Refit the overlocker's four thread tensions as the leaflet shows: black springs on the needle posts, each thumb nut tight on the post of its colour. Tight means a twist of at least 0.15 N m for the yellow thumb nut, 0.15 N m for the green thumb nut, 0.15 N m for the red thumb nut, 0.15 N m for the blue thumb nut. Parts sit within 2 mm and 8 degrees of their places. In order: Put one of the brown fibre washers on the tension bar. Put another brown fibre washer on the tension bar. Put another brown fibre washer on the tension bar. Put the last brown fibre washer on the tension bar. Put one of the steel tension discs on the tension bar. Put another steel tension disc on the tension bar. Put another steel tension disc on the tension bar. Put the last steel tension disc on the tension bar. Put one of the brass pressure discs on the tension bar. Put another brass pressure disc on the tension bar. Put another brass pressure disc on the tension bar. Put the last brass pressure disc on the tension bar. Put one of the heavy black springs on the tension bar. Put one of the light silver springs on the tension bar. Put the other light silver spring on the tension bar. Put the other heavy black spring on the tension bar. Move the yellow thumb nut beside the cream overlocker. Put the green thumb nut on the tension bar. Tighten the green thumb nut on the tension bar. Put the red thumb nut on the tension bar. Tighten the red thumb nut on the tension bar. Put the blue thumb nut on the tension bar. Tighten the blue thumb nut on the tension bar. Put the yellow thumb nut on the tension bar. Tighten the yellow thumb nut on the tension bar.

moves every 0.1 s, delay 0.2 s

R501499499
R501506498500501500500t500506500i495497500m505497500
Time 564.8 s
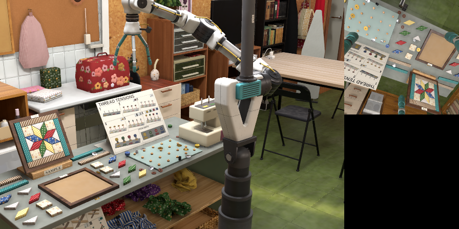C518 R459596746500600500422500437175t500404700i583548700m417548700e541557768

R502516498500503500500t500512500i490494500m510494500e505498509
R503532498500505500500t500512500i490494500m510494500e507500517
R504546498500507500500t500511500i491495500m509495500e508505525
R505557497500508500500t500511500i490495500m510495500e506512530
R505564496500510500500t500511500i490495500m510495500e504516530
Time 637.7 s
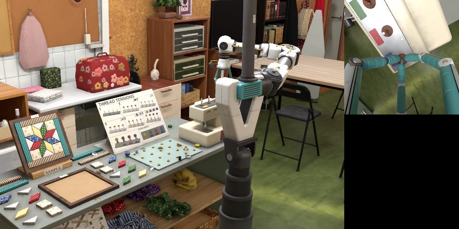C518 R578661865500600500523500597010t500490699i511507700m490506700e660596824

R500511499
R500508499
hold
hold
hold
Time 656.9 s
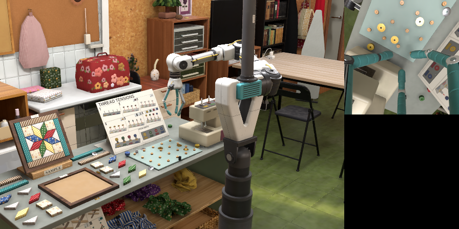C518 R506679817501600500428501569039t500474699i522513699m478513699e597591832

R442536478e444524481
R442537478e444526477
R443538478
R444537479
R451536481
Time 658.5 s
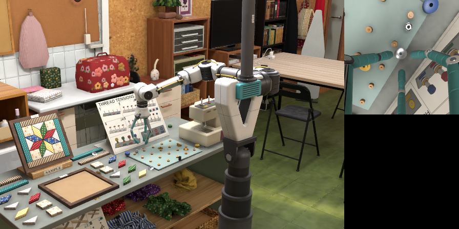C518 R464714802500600500428500569039t500474699i522513699m478513699e552615812

R501518497
R500516497
R500513498
R501511498
R501509499
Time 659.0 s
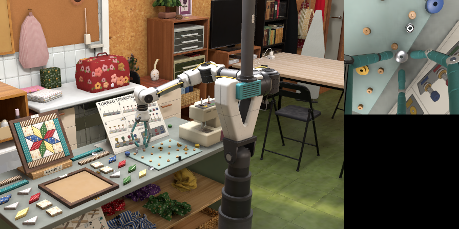C518 R464719802500600500428500569039t500474699i522513699m478513699e552618812

R500506499
hold
hold
hold
Rt500502500i498499500m501499500
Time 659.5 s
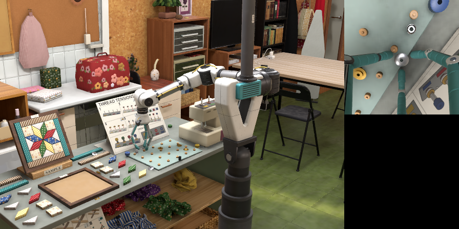C518 R464723802500600500428500569039t500474699i522513699m478513699e551621811

Rt500504500i496497500m503498500
hold
Rt500504500i496498500m503498500
Rt500504500i496498500m503498500
Ri496497500m503498500
Rt500504500i496497500m504498500
Rt500504500i499499499m504497500
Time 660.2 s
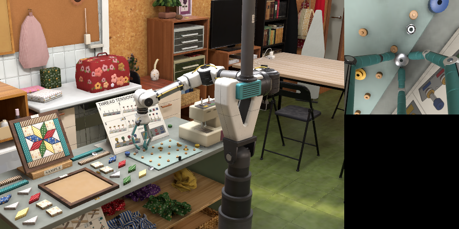C518 R464723802500600500428500569029t500480699i517511700m482511699e551621811

Rt500499500i500499499m504497500
Rt500502500i496496499m503497499
Rt500506498i490493497m508494497
Rm509494497
Rt500506498i490493496
Rt500504499i493495498m507496498
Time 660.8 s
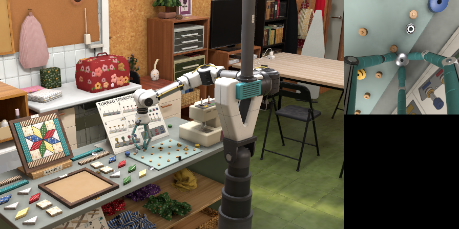C518 R464723802500600500428500569022t500484699i515510699m484510699e551621811

Rt500504499i491495497m508496497
Rt500506499i490494497m509495497
Rt500507498i489493496m511494496
Ri488493496
hold
R501499499
R501495499
R501488499
R501479499t500506498i490494496m510495496
R507469502t500504499i492495497m507496497e510480509
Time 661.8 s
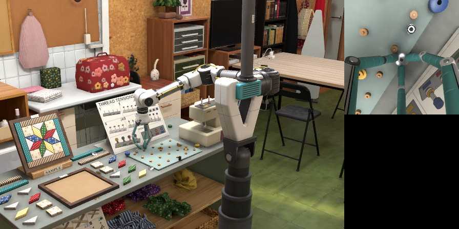C518 R465722801500600500428500569016t500486698i512507699m486507699e552621811

R518461507e520473517
R530454513e530468524
R540451517e540467528
R545450519e546467528
R548451520e548470526
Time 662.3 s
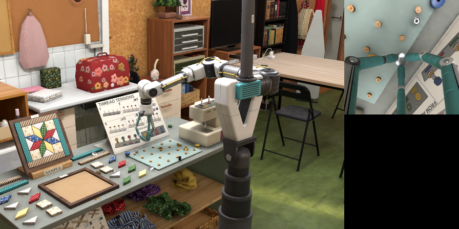C518 R472706805500600500427499569016t500486698i512507699m486507698e561609819

R548451520t500505498i491495497m509496497e551470523
R549451520t500507498i489494496m510495497e552472520
R548451520t500508497i488493495m512494496e551473517
R548451520e551475513
R548452520e550476510
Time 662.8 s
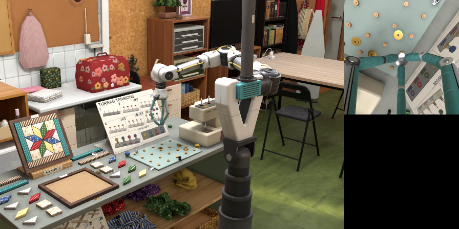C518 R492686814499600500428499569016t500486698i512507699m486507698e582596829

R549452521
R550453521
R552455522
R553458523t500506498i490495496m509495496
R555462524t500507498i489494496m511494496e557488499
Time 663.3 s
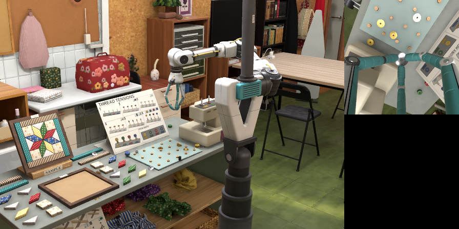C518 R513667823499600500428499569016t500486698i512507699m487507698e604587832

R557466524t500508498i488493496m512494496
R559469525t500504499i492496497m507496498
R560475525
R560480526
R556486523
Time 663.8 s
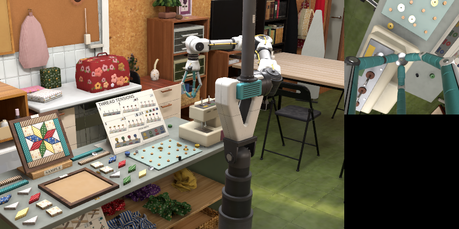C518 R534655833499600500428499569016t500486698i512507699m486507699e624584832

R548491520e544508491
R536497514
R522503509
R511506504
hold
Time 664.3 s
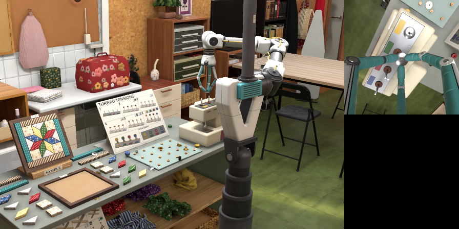C518 R555651842499600500428500569016t500486698i512507699m486507699e645588828

hold
hold
hold
R500502498
R500504498
R501506498
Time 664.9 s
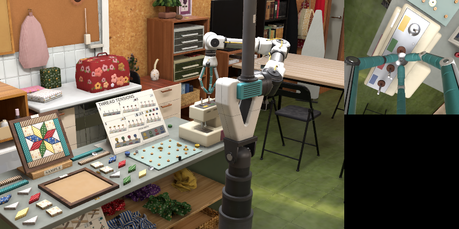C518 R556652843500600500428500569016t500486698i512507699m486507699e646589828

R500506498
R500505498
R500505498
R500505498
R500505499
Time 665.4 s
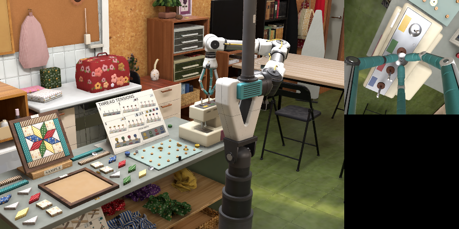C518 R556655843500600500428500569016t500486698i512507699m486507699e646590828

R500505499
R500506499
R500506499
R500506498
R500506498
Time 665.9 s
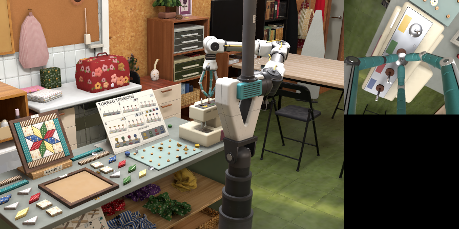C518 R556658843500600500428500569016t500486698i512507699m486507699e647591829

R500505498
hold
Rt500506498i490494497m510495497
Rt500507498i489494496m511495496
Rt500508498i488493496m512494496
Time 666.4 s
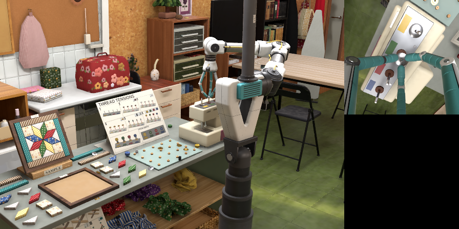C518 R556659843500600500428500569017t500486698i512507698m486507699e647592829

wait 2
R500502498
R500501498
R499501499
hold
R499501498
R500501497
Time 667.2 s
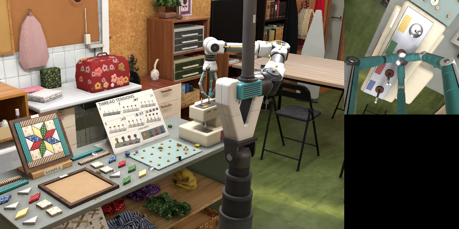C518 R556659843500600500428500569016t500486698i512507698m486507699e647592829

hold
R501501497
R502501497
R502501498
R501501499
R500501500
hold
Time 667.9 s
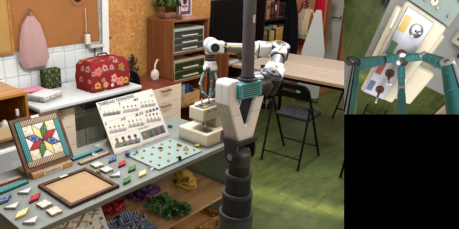C518 R557659843500600500428500569016t500486698i512507698m486508699e647592829

R499501500
R499501499
R500502498
R500503498
hold
R500504498
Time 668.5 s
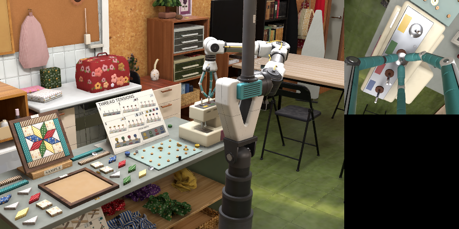C518 R556659843500600500428500569016t500486698i512507698m486507699e647592829

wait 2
R500502498
R500501498
R499501499
R498501498
hold
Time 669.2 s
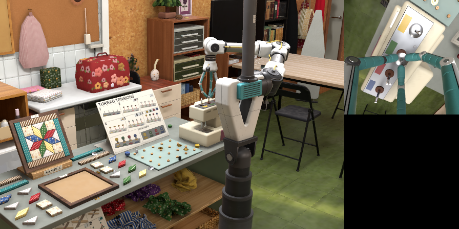C518 R556659843500600500428500569016t500486699i512507698m486507699e647592829

R499500496
R501498496t500504498i492496497m507497497
R502497496
R503498498
R503498499
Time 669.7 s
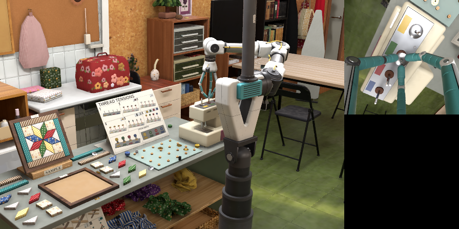C518 R556659843500600500428500569017t500486698i512508699m486508699e647592829

R502499501t500504499m508495497
R501499501t500505499i490493497m509494497
R499499501i488493496m510494497
R498499500t500503499i487493495m510494496
R499500498m510495496
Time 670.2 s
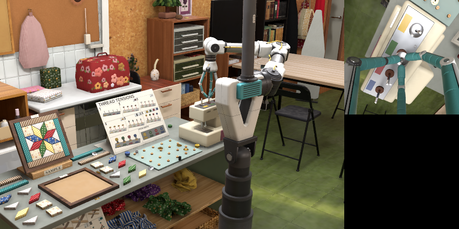C518 R556659843500600500428500569012t500491697i514506699m488506698e647592829

R500500497
R501501496
hold
hold
R500499498500500500500
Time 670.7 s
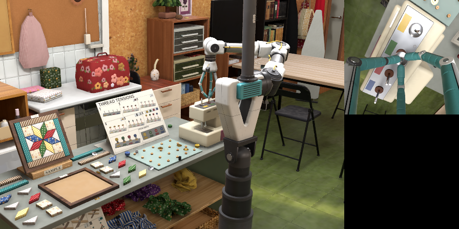C518 R556659843500600500428500569012t500491696i513506699m487506698e647592829

hold
hold
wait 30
R500498498t500501500i489495496m509496497
R500498497t500494501i496500498m503500499
Rt500487503i505505500m494505501
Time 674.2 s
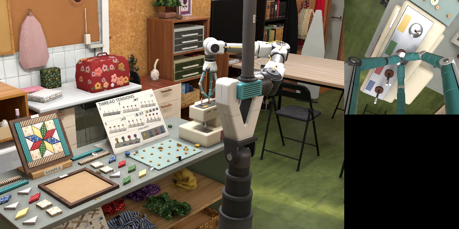C518 R556659843500600500428500569012t500491696i513506699m487506698e647592829

Rt500485503i509507501m491507501
Ri510507502m490506502
Ri506503501m495503501
Ri502501500
Rt500499500
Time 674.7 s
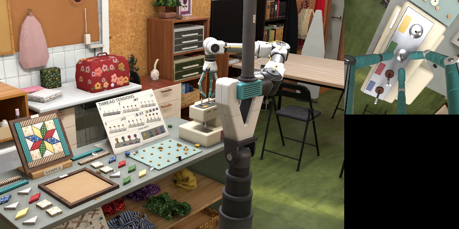C518 R556659843500600500428500569035t500476700i520512699m479512699e647592829

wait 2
R500497498
R500494498
R500489498
R500484497
R501481489
R502480475
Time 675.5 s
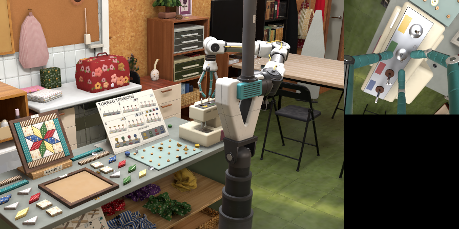C518 R556658843500600500428500569039t500474700i522513699m478513700e647592829

R504485460
R506493449
R505501450
R504506457e507499497
R503507471
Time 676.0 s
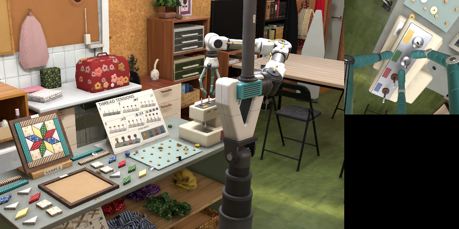C518 R558652830500600501428499569039t500474700i522513699m478513700e649589827

R502504483
hold
hold
hold
hold
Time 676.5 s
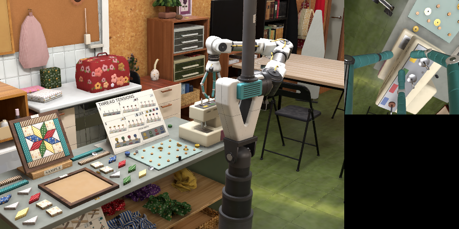C518 R559654821500600501428499569039t500474700i522513699m478513700e650589827

B499504502
B496514507
B491529514
B485543521
B482553525
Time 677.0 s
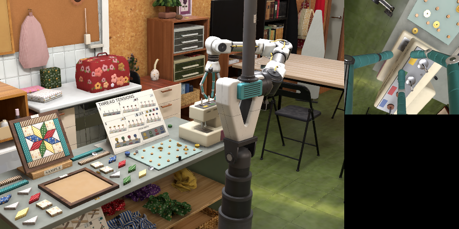C518 R555655818499600499426500568039t500474700i522513699m478513700e644589824

B481557527
B481555527
B483548525
B487537520
B492523513
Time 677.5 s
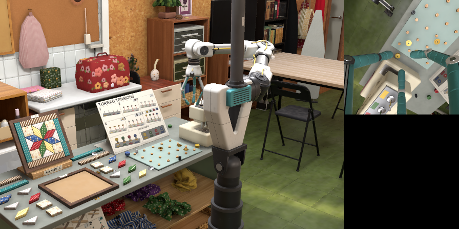C518 R527654787500600501420500560039t500474700i522513699m478513700e617588804

hold
hold
hold
hold
hold
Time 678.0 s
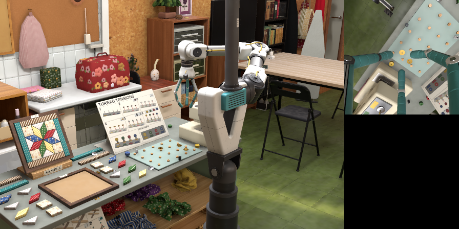C518 R524655783500600500419500559039t500474700i522513699m478513700e614590800

hold
hold
hold
hold
hold
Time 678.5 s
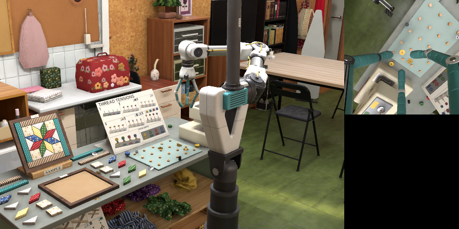C518 R523654782500600500419500559039t500474700i522513699m478513700e612589800

hold
R500503498e500517503
R499511498e497539508
R499521499e494560511
R500528500e492570512
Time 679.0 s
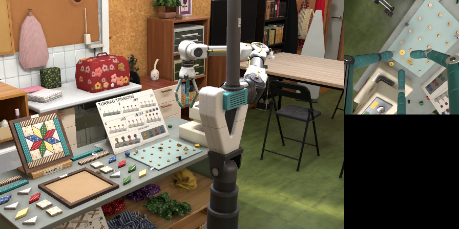C518 R523655782500600500419500559039t500474700i522513699m478513700e612590800

R500529500e491570511
R501523498e491564509
R500513498e490549506
Re493531503
hold
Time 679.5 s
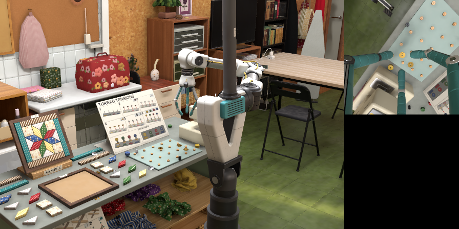C518 R523666782500600500419500559039t500474700i522513699m478513700e608615804

R501499497
hold
hold
hold
R493505492501502499500t500501500i499500500m502499500e494498501
R484512485503504498500t500506498i494496498m507496498e482494503
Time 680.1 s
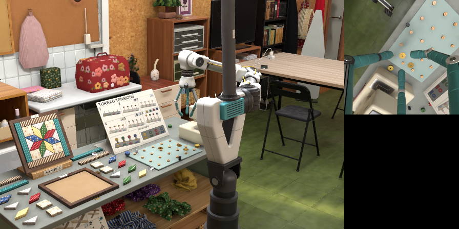C518 R523666782500600500419500559039t500474700i522513699m478513700e606623805

R472521474505507497500t500502500i498499500m501499500e466488505
R464527466506510496500e449487504
R458532461507512495500e436485502
R456535458508513495500t500499500m499501500e428493499
R455536458508513496500e425490493
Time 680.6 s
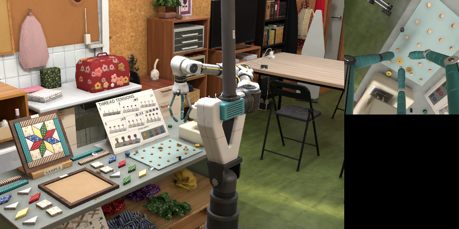C518 R514673774504600505424500565034t500477700i520511699m480511700e595619807

R455537457509513496500e423492488
R455536458509513497500e423495482
R455537457509513497500
R455537457509513497500
R455537457509512498500e425502464
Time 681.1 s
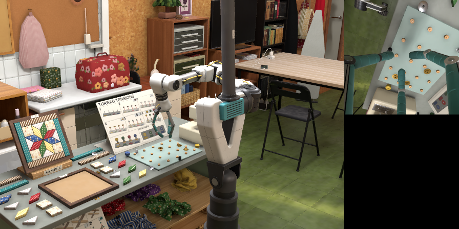C518 R494690757514598517439495579035t500476699i520512699m479512699e556615801

R455536458510512498500e427500458
R457536460510512499500e433504455
R466537469509510499500
R477536480507508499500
R490531492
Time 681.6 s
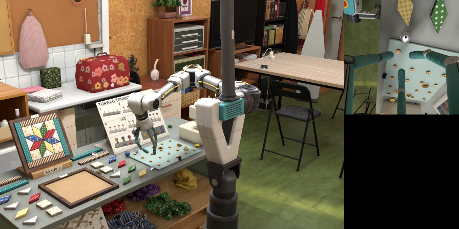C518 R477705741522594526453486587035t500476699i520512699m479512699e525618784

R498523498
R502514501
R502506500500500501500
hold
hold
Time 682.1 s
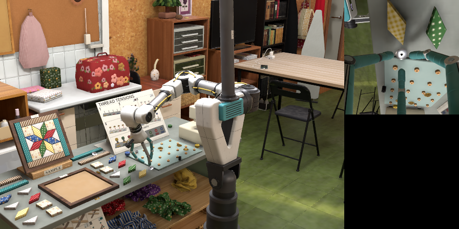C518 R475715740524593529457483589035t500476699i520512699m479512699e521623781

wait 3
R499499499
hold
hold
R500499498
hold
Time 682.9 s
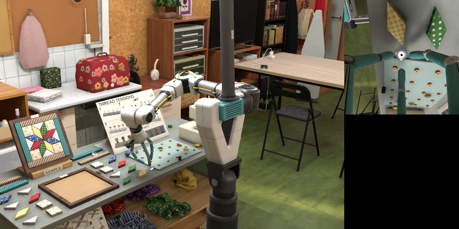C518 R475715740523593529457483589035t500476699i520512699m479512699e521624781

hold
R501504501500505501500t500499500i502501500m499501500
R503509504501509501500
R504513507501513502500t500499500
R505514508501514502500
R505514506
R505513505500506501500
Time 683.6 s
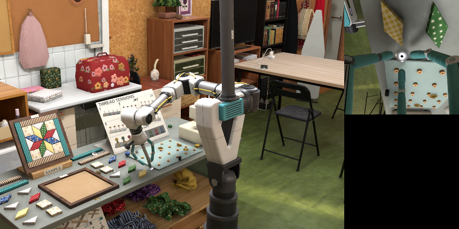C518 R476718741525593527466482592038t500475699i522513699m478513700e522625781

R503511503
R503510502
R502508501
R502506500
R501503500
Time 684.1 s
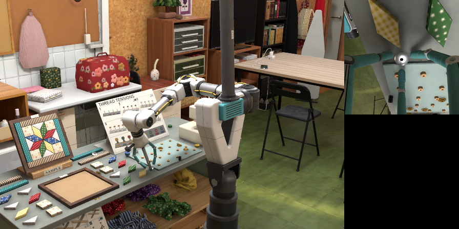C518 R477723743526593525473482595038t500475699i522513699m478513700e524629783

hold
hold
Rt500504500i496498500m504497500
hold
Ri496498500m504497500
Rt500504500i497497500m504498500
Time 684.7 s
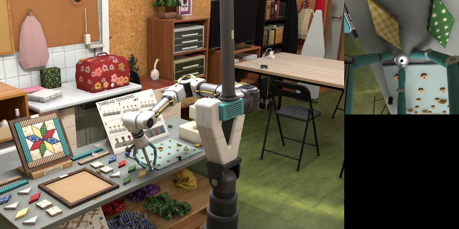C518 R477724743525593525473482595033t500477699i520512699m480512700e525630784

Ri497497501m505498500
Rt500503501i497498501m501500500
Rt500501500i499499500m503499499
Rt500505498i494496497m508495497
Rt500506498i492495497m510494497
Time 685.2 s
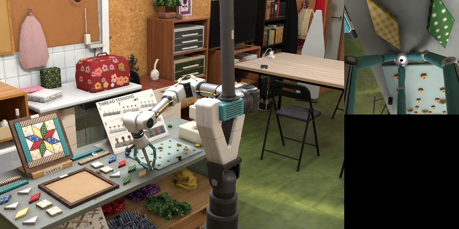C518 R477724743525593525473482595025t500481699i516510700m483510700e525630784

hold
hold
Rt500503499
hold
Rt500505499i491495497m507496498
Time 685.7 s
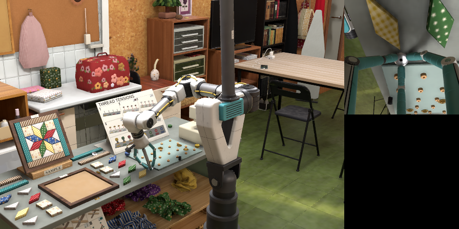C518 R477724743525593525473482595018t500485698i515508699m487507698e525630784

Rt500506499i490494497m509495498
Rt500507498i489494496m510494497
Rt500508497i488493496m512493496
R500498498m513493495
R499493497
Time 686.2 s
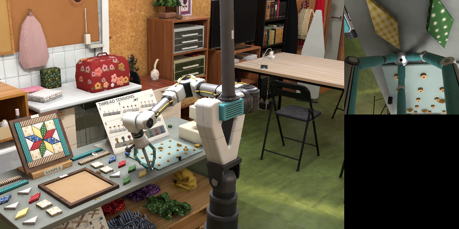C518 R477724743525593525473482595017t500486698i513507698m487507699e525630783

R498484496e499489499
R498475498t500504499i493496498m508495497
R505467510500502502500
R515463525499504503500
R525461541498505504500
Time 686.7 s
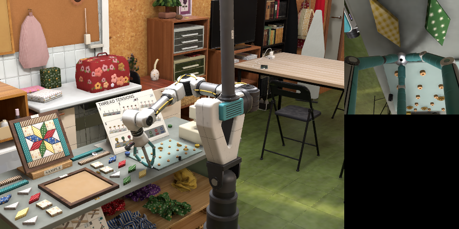C518 R477719743525593525473482595017t500486698i513507699m487507699e525625784

R532462550498506504500
R535463553498506504500e565477536
R535464554498506504500e566479531
R535464554498506504500e568479526
R535464553498506504500
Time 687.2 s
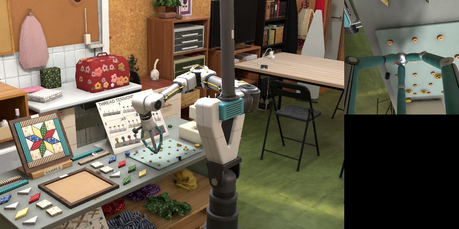C518 R486706758522595521480483597017t500485698i512507699m487507699e543618796

R535464554499506504500
R535465554499506503500
R534465554498506503500
R534464554498506503500
R534464554498506504500
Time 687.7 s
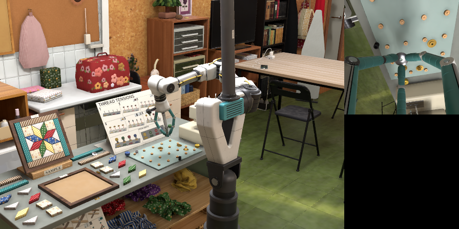C518 R500692781517597517490485598017t500485698i512507699m487507699e571611805

R535464554498506504500e558495499
R535464554498506504500e553495496
R535464554498506504500e547497495
R535464553498506503500e541499494
R536464553498506503500e538500493
